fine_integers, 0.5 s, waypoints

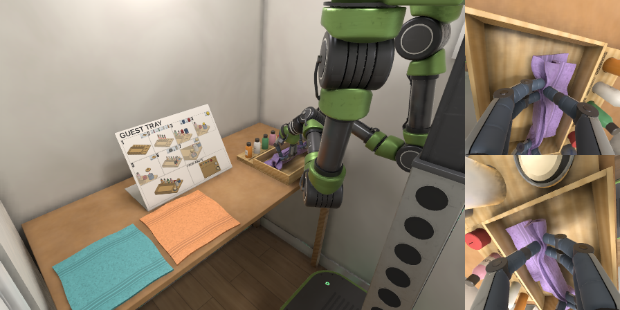R 442 -236 63, 19 0 -98, -95 26 -19, 2, tips 0 -11 143, 12 8 145, -12 10 145. L 443 -84 63, 20 0 -98, 98 8 20, 0, tips 0 10 142, 12 -5 145, -12 -9 145. Base. Camera -174 798 677, 63 -59 -50, -69 -72 -2
44231,-23577,6256,-18072,23703,-1774,246,0,-1058,14262,1151,807,14522,-1152,988,14506,44304,-8411,6267,20269,21951,2124,0,0,960,14230,1151,-512,14495,-1151,-909,14464,0,0,0

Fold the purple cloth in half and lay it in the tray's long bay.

41702,-23607,4033,-17987,23157,-2186,0,0,839,13325,1152,-850,13710,-1151,-514,13770,41798,-8402,4001,20038,21614,2623,0,0,-742,13343,1152,1028,13714,-1152,600,13794,2,-3,1
